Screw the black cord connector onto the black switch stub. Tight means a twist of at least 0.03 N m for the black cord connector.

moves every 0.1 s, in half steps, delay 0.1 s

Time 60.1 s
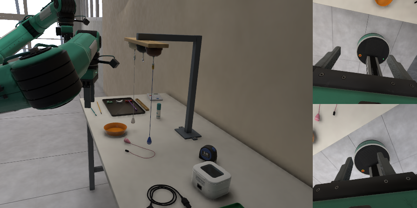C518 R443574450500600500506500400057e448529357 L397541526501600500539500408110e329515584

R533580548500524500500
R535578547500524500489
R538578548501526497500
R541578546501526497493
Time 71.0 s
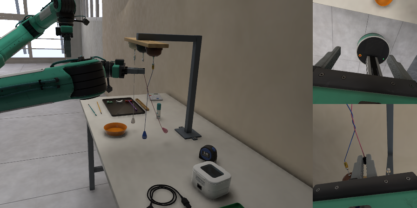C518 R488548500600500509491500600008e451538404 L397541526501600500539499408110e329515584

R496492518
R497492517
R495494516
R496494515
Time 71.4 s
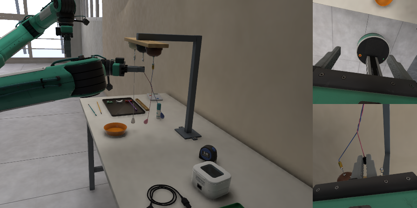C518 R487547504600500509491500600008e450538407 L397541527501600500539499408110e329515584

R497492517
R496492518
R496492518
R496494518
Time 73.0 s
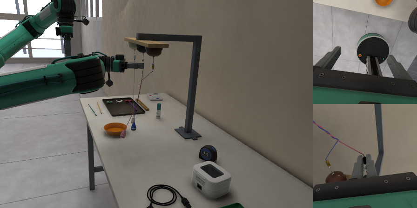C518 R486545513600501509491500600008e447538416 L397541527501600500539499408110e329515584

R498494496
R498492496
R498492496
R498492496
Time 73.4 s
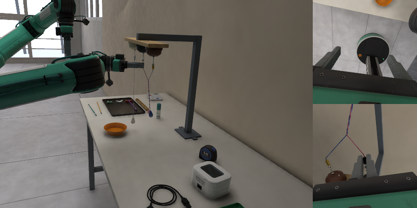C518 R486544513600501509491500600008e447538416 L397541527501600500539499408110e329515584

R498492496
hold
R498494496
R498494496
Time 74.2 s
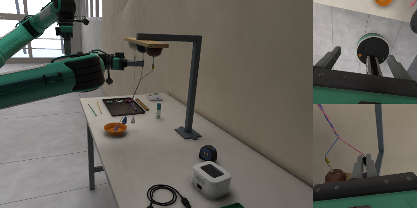C518 R486543512600501509491500600008e447537416 L397541526501600500539499408110e329515584

hold
hold
hold
hold
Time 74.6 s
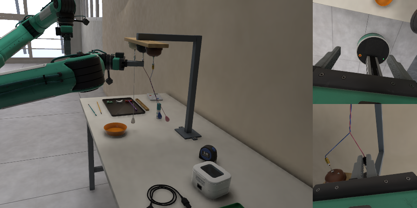C518 R486543512600501509491500600008e447537416 L397541526501600500539499408110e329515584

hold
hold
R499498498500490500500
R499498498500480500500
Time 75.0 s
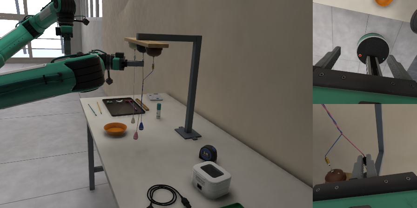C518 R486543512600501509491500600008e447537416 L397541526501600500539499408110e329515584

R500498500500472500500
R500498500500468500500
R500498500500466500500
R500500500500464500500
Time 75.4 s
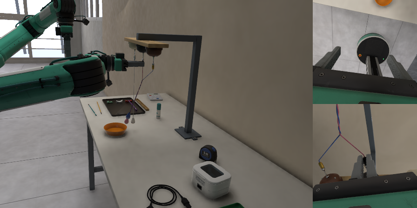C518 R486543513595500531469500595008e450537406 L397541526501600500539499408110e329515584

R500500500500464500500
R500500500498466501500
R500500500498466501500
R500502500501466502500
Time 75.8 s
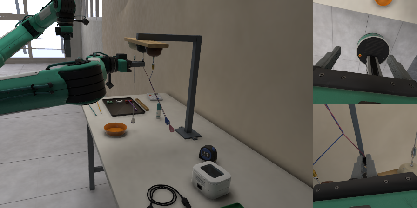C518 R486542513584500555445501584008e453538392 L397541526501600500539500408110e329515584

R500502500501466502500
R500502500500466500500
R500502500500466500500
R498502501499468503500
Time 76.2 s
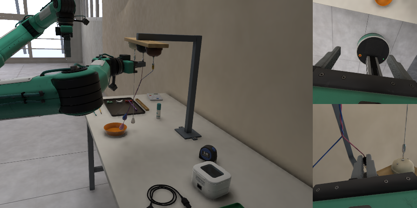C518 R485542513566500575425501566008e454541380 L397541526501600500539500408110e329515584

R500502500499474503500
R500502500500480500500
R500504500500488500500
R500506500
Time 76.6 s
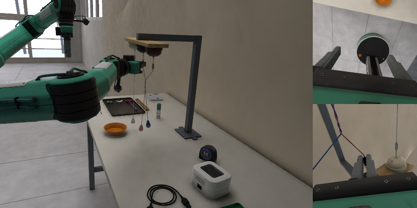C518 R485542513551500586414501551008e454542373 L397541526501600500539500408110e329515584

hold
hold
hold
hold
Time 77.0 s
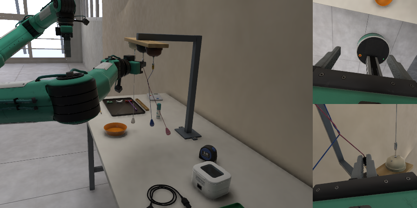C518 R485542513550499586414500550008e454543372 L397541526501600500539500408110e329515584

hold
hold
hold
hold
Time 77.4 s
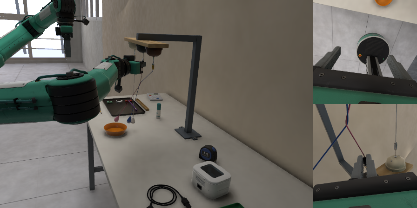C518 R485542513550499586414500550008e454543372 L397541526501600500539500408110e329515584

hold
hold
hold
hold
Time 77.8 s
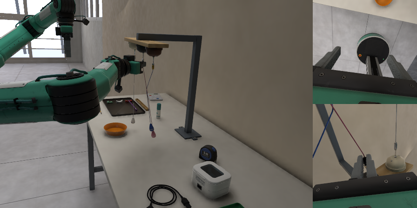C518 R485542513550499586414500550008e454543372 L397541526501600500539500408110e329515584

hold
hold
hold
hold
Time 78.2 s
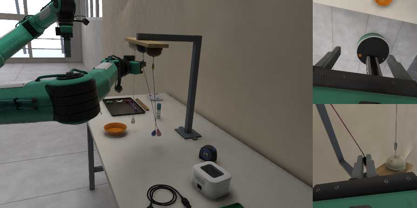C518 R485542513550499586414500550008e454543372 L397541526501600500539500408110e329515584

hold
hold
hold
hold
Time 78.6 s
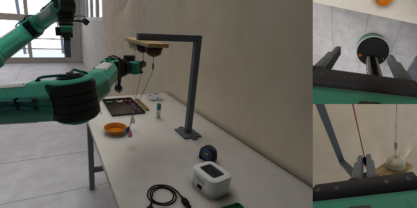C518 R485542513550499586414500550008e454543372 L397541526501600500539500408110e329515584

hold
hold
hold
hold
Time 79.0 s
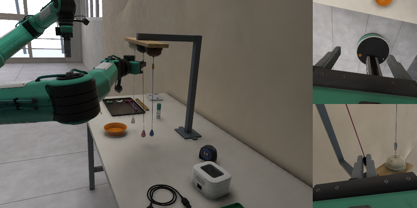C518 R485542513550499586414500550008e454543372 L397541526501600500539500408110e329515584

hold
hold
hold
hold
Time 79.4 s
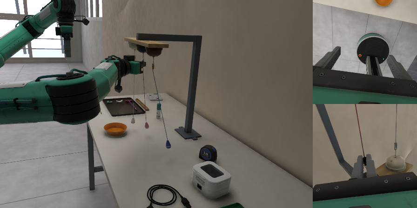C518 R485542513550499586414500550008e454543372 L397541526501600500539500408110e329515584

hold
hold
hold
hold
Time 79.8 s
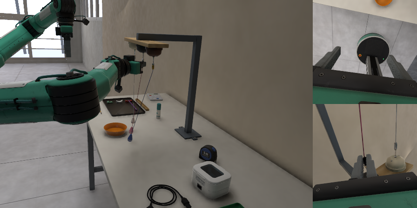C518 R485542513550499586414500550008e454543372 L397541526501600500539500408110e329515584

hold
hold
hold
hold
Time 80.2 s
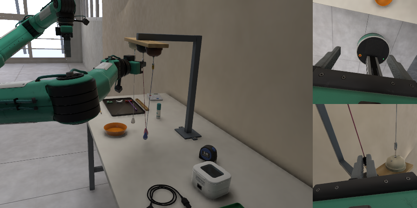C518 R485542513550499586414500550008e454543372 L397541526501600500539500408110e329515584

hold
hold
hold
hold
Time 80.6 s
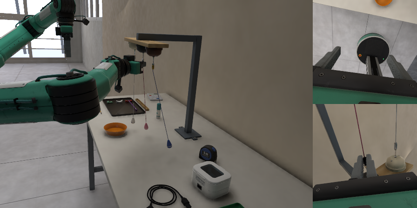C518 R485542513550499586414500550008e454543372 L397541526501600500539500408110e329515584

hold
hold
hold
hold
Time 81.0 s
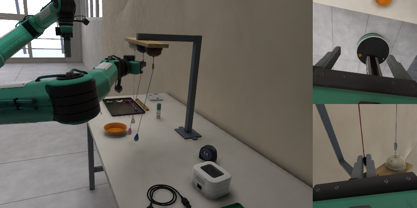C518 R485542513550499586414500550008e454543372 L397541526501600500539500408110e329515584

hold
hold
hold
hold
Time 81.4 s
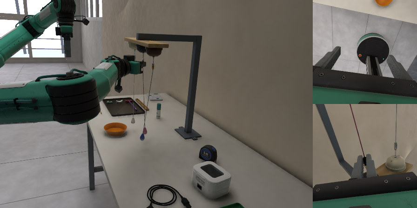C518 R485542513550499586414500550008e454543372 L397541526501600500539500408110e329515584

hold
hold
hold
hold
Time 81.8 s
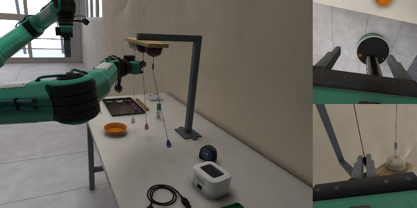C518 R485542513550499586414500550008e454543372 L397541526501600500539500408110e329515584

hold
hold
hold
hold
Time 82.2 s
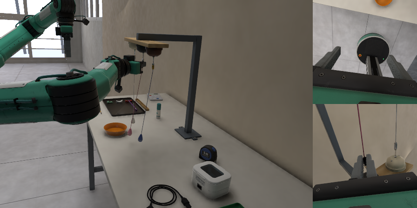C518 R485542513550499586414500550008e454543372 L397541526501600500539500408110e329515584

hold
hold
hold
hold
